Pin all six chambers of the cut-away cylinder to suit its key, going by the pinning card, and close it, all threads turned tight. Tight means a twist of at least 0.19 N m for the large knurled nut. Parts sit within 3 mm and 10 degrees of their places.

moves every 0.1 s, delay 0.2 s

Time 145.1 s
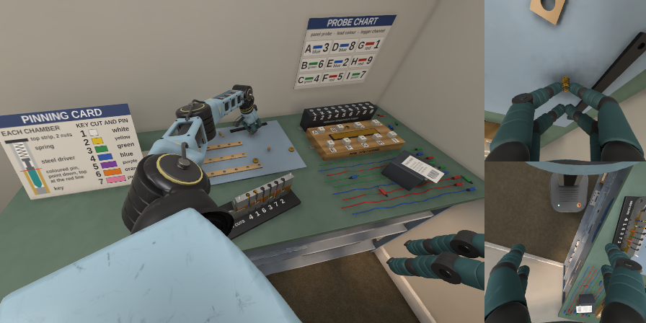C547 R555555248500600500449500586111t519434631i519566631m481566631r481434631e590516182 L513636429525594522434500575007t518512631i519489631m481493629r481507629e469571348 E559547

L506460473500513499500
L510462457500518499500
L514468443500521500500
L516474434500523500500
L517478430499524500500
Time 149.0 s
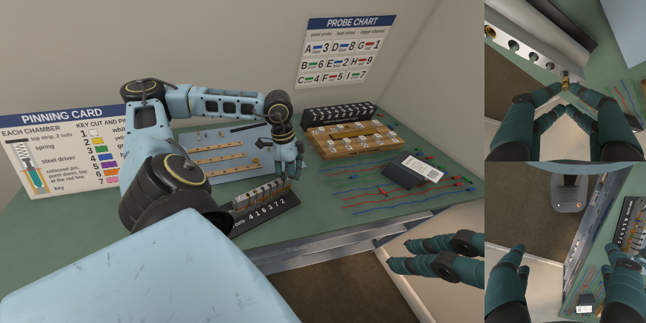C547 R555555248500600500449500586111t519434631i519566631m481566631r481434631e590516183 L537608333531594484547500588007t518512631i519489631m481493629r481507629e444555343 E559547

hold
hold
hold
L499501498
L499503498
L499505498
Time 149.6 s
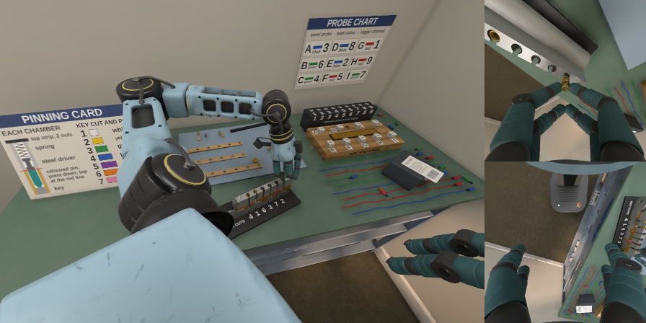C547 R555555249500600500449500586111t519434631i519566631m481566631r481434631e590516183 L536608334530594484547500588007t518512631i519489631m481493629r481507629e443554343 E559547

L500506499
L500507499
L500509499
L499507498
hold
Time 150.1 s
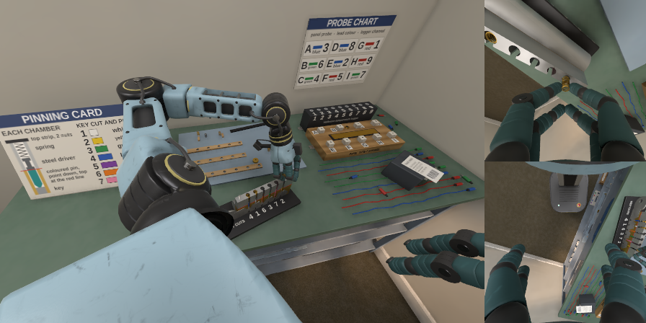C547 R555555249500600500449500586111t519434631i519566631m481566631r481434631e590516183 L536610333530594484547500588007t518512631i519489631m481493629r481507629e443554343 E559547

hold
hold
hold
Lt500498499i500504498m500501499r500499499
Lt500499500i500499500m500499500r500499500
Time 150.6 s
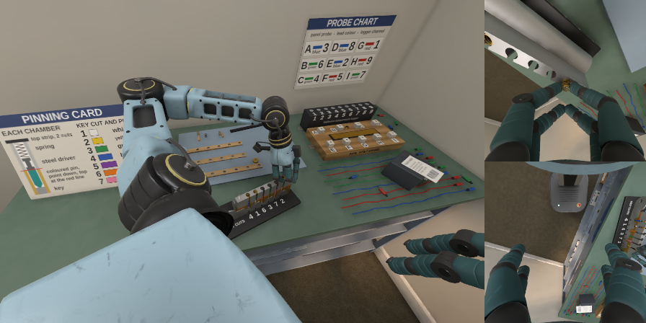C547 R555555249500600500449500586111t519434631i519566631m481566631r481434631e590516183 L536612333531594484547500588007t518512631i519489631m481493629r481507629e443554343 E559547

Lt500502500i500498500m500498500r500502500
L500500499t500504500i500495500m500496500r500504500
Lt500507500i500493500m500492501r500509501
Lt500507500i500492500m500492501r500509501
Lt500503500i500493501m500493501r500507501
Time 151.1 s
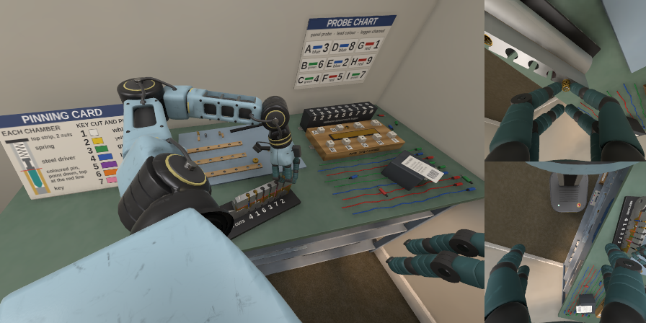C547 R555555249500600500449500586111t519434631i519566631m481566631r481434631e590516183 L536612333530594484547500588011t518515631i519488630m481491629r481508629e443554343 E559547

Li500497500r500505501
Lt500499501i500500501m500497501
Lt500499500i500501500
L499496499
L499491499
L499484499
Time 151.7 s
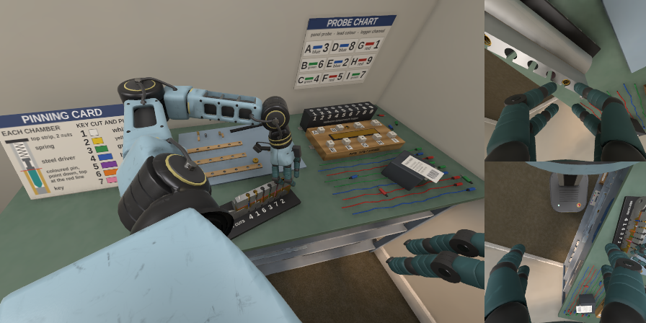C547 R555555248500600500449500586111t519434631i519566631m481566631r481434631e590516183 L536612333531594484547500588023t518520631i519480631m481482631r481518631e443554343 E559547

L500478499
L500476498499500500500
L500477498
L500483498
L500490499
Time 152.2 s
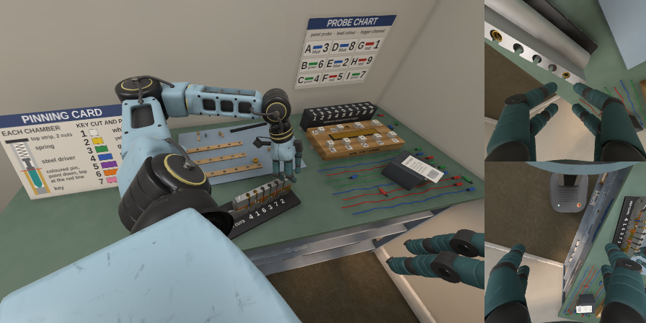C547 R555555248500600500449500586111t519434631i519566631m481566631r481434631e590516183 L536606333531594484547500588022t518519631i519481631m481481631r481519631e443553343 E559547

hold
hold
hold
B499500499
B492503494
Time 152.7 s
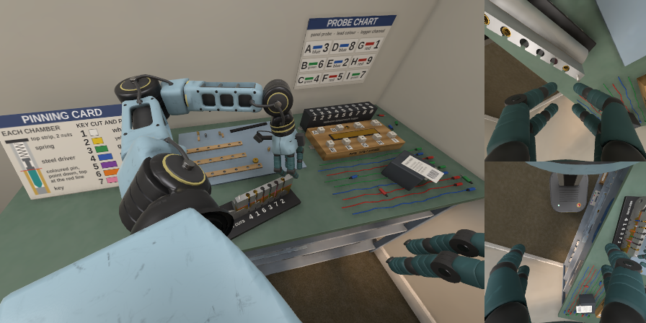C547 R555555249500600500449500586111t519434631i519566631m481566631r481434631e590516183 L536602333530594483547501588022t518519631i519481631m481481631r481519631e443553343 E559547

L499499498 B480508485
B466514475
B455519467
B448522463
B446523461
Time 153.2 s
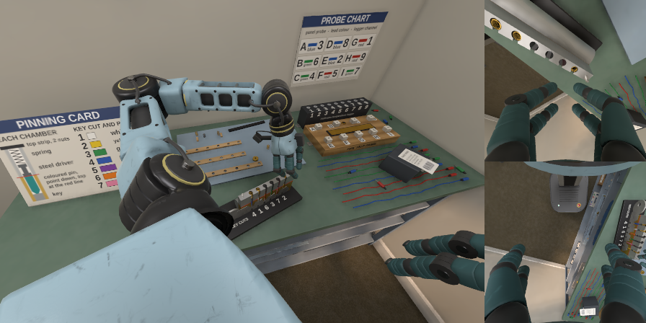C547 R554555250499600500449500586111t519434631i519566631m481566631r481434631e588514183 L535602334530594483547501588022t518519631i519481631m481481631r481519631e440551344 E559547

B449521463
B456518468
B468513476
B482507487
hold
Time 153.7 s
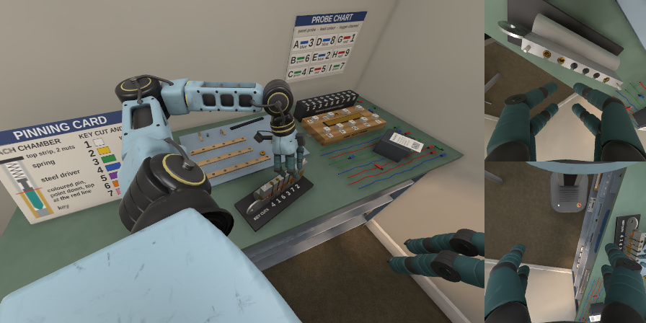C547 R554552250500600500450500587111t519434631i519566631m481566631r481434631e592512185 L537599335530594483548500587022t518519631i519481631m481481631r481519631e446550346 E559547

hold
hold
hold
hold
hold
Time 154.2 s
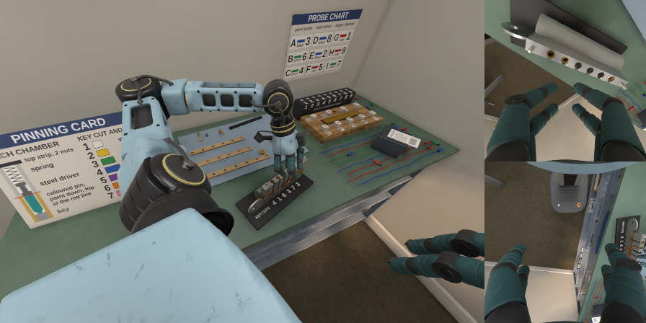C546 R554552249500600500449500586111t519434631i519566631m481566631r481434631e589512183 L535599334530594483547501588022t518519631i519481631m481481631r481519631e441549343 E559547

hold
hold
hold
hold
hold
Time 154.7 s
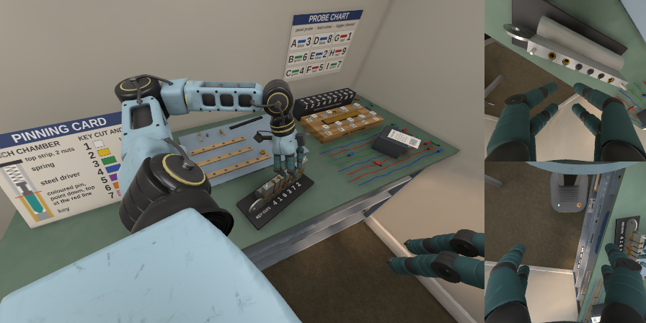C546 R554552249500600500448500586111t519434631i519566631m481566631r481434631e590512183 L535598334531594483547501588022t518519631i519481631m481481631r481519631e442549343 E559547

hold
hold
L495500504500498500500
L489502511501496500500
L481503521501493500500
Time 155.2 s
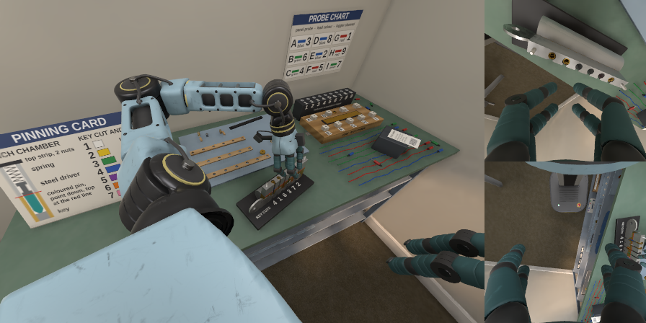C546 R554551249500600500448500586111t519434631i519566631m481566631r481434631e589512183 L535598334531594483547501588022t518519631i519481631m481481631r481519631e442549343 E559547

L474505529501491500500
L466506538500489500500
L460508545500487500500
L456508550501485500500
L454509553501484500500
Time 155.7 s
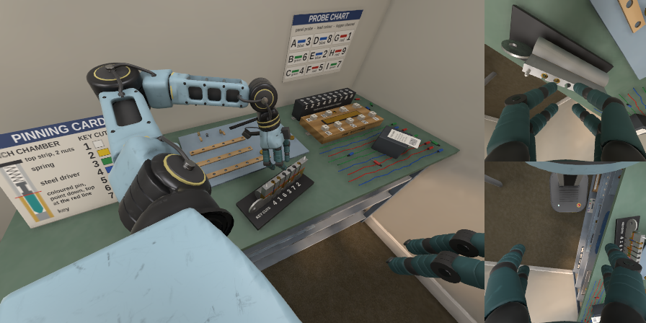C546 R553552249500600500448500586111t519434631i519566631m481566631r481434631e589512183 L528600342532594486539500592022t518519631i519481631m481481631r481519631e435541338 E559547

L453509554501483501500
L453509554501483501500e489492487
L453509554501483501500
L453509554501484501500
L453509553501484501500
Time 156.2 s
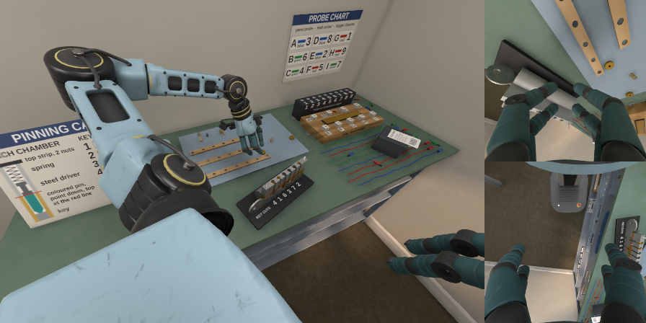C546 R554552249500600500448500586111t519434631i519566631m481566631r481434631e590512183 L508604366534594494516500599022t518519631i519481631m481481631r481519631e427533330 E559547

L452509553501484501500
L452509553501483501500
L452509553501483501500
L453509553500483500500
L454510553501484500500
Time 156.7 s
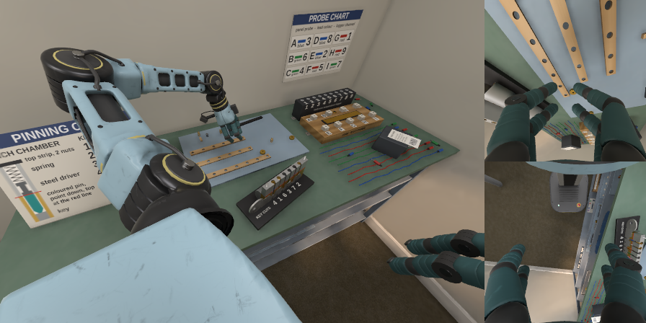C546 R554551249500600500449500586111t519434631i519566631m481566631r481434631e590512183 L490608388535594502494500600022t518519631i519481631m481481631r481519631e426533328 E559547

L453511553501483501500
L454512553501483501500
L455514551501484501500
L457517549501484501500
L463520542501486501500
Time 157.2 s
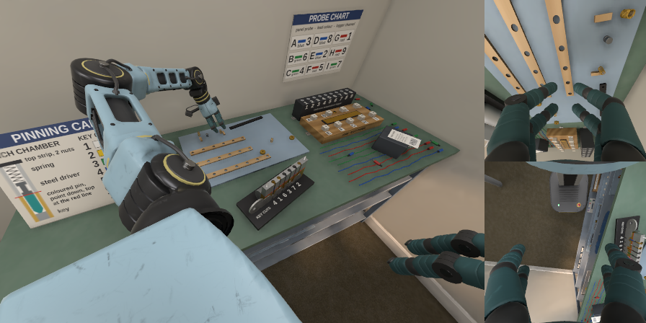C546 R554551249500600500448500586111t519434631i519566631m481566631r481434631e590512183 L471613410533594509471501596022t518519631i519481631m481481631r481519631e430538333 E559547

L471523533501487501500
L481524520500491501500
L490522510501494501500
L496516503
hold
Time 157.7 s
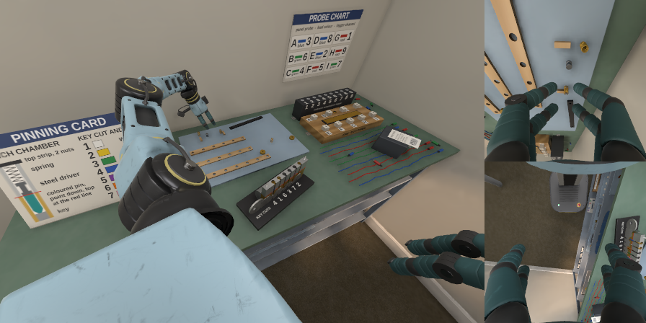C547 R557553248500600500448500586111t519434631i519566631m481566631r481434631e594513182 L461622423531594515455501590022t518519631i519481631m481481631r481519631e442551340 E559547

hold
hold
hold
hold
L501505499
L501512499499500500500
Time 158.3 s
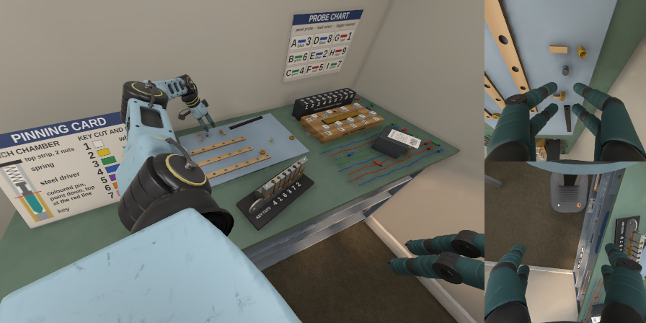C546 R554551249500600500449500586111t519434631i519566631m481566631r481434631e590512183 L457624425530594516454500589022t518519631i519481631m481481631r481519631e441552342 E559547

L500519499
L500522499
L500520498
L500515498
L499509498
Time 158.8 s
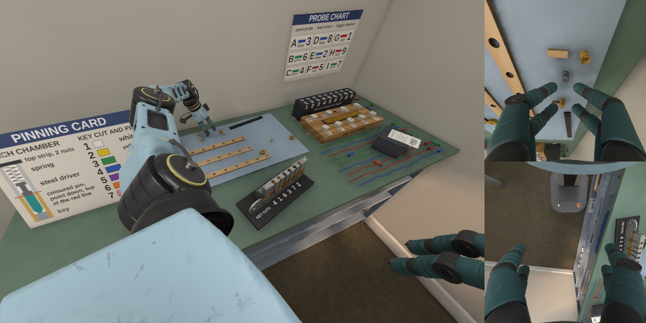C546 R554551249500600500449500586111t519434631i519566631m481566631r481434631e590512183 L457630426530594515454501589022t518519631i519481631m481481631r481519631e444556343 E559547

hold
hold
hold
hold
Lt500496500i500504500m500505500r500496500
hold
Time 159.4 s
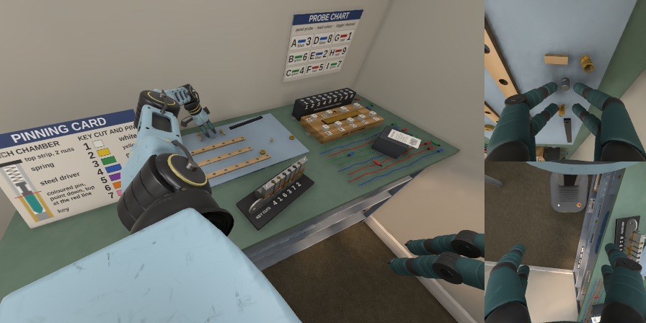C546 R554551249500600500449500586111t519434631i519566631m481566631r481434631e590512183 L457634425530594515454501589022t518519631i519481631m481481631r481519631e445559344 E559547

Lt500496500i500504500m500505500r500495500
Lt500496500i500504500m500505500r500495500
Lt500496500i500504500
Li500504499m500505499r500496499
Lt500494498i500510496m500510496r500491496
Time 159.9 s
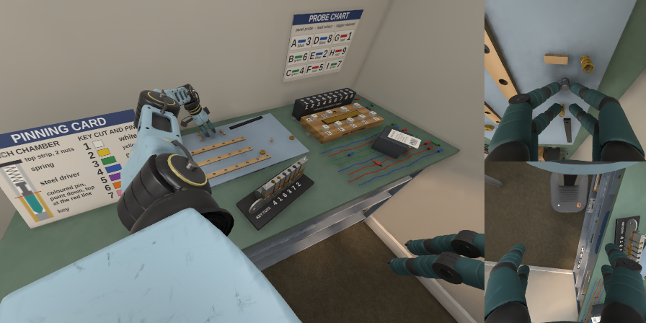C546 R554551249500600500449500586111t519434631i519566631m481566631r481434631e590512183 L457634425530594515454500589011t518514631i519486631m481488631r481513631e445559344 E559547

Lt500491496i500515494m500515493r500486494
Li500513494m500511494r500489495
Li500512496m500508497r500492497
Lt500493497i500511496m500507497r500493497
hold
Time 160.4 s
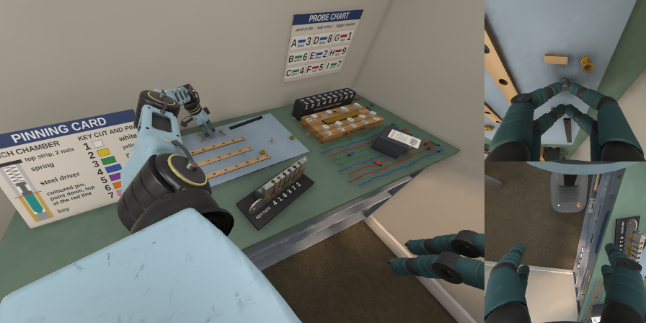C546 R554551249500600500448500586111t519434631i519566631m481566631r481434631e590512183 L457634425530594515454500589007t518511630i519489630m481495629r481507629e445559344 E559547

Lm500506497
Lt500494498i500511496r500494498
Li500510496
L500497498m500505498r500495498
L500491498t500495498
L501482498501500500500i500509496m500504498r500496498
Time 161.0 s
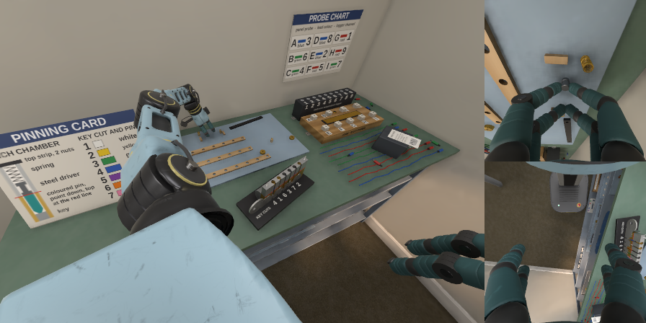C546 R554551249500600500449500586111t519434631i519566631m481566631r481434631e590512183 L457634425530594515454500589007t518511630i519488631m481495629r481507629e445559344 E559547

L503472496i500508497
L507464492
L518462482500501499500
L530463471500502499500e471467482
L541468462500503499500
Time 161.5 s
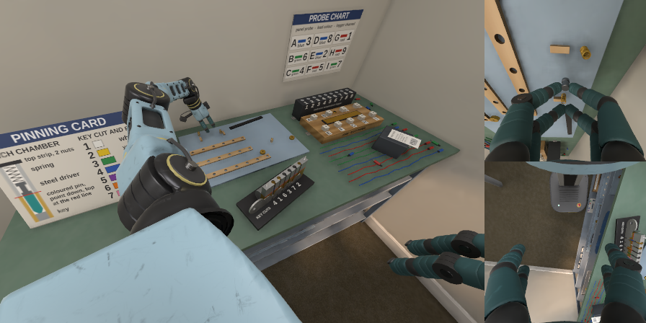C547 R557553248500600500448500586111t519434631i519566631m481566631r481434631e593513182 L461628424530594516454500589007t518512630i519488631m481494629r481507629e444554341 E559547

L548473457
L551478454499503499500
L552481453499503499500
L553482453499503499500
L553483453499503499500
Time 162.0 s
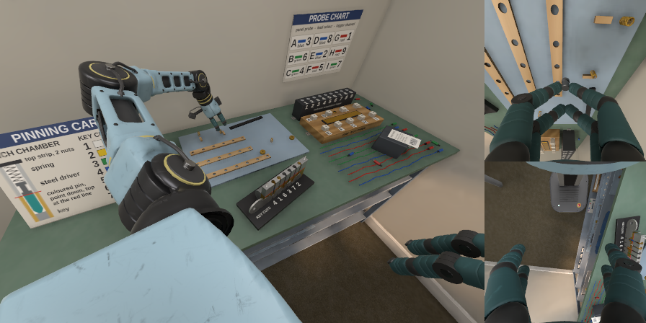C546 R554551249500600500448500586111t519434631i519566631m481566631r481434631e590512183 L476614410530594516456499590007t518512630i519488631m481494629r481507629e431540335 E559547

L553483453499503499500e498492496
L553484453499503499500
L553483453500503499500
L553484453500503499500
L554484453500503499500
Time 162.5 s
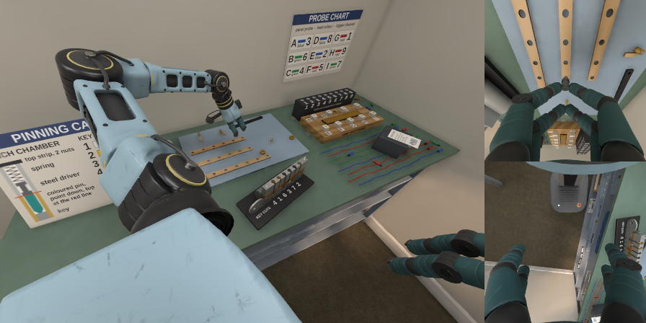C546 R554551249500600500449500586111t519434631i519566631m481566631r481434631e590512183 L496607393531594514460500591007t518512630i519488631m481494629r481507629e429534331 E559547

L553484453499503499500
L553484453499503499500
L553484453499503499500
L553484453
L552485454500503499500
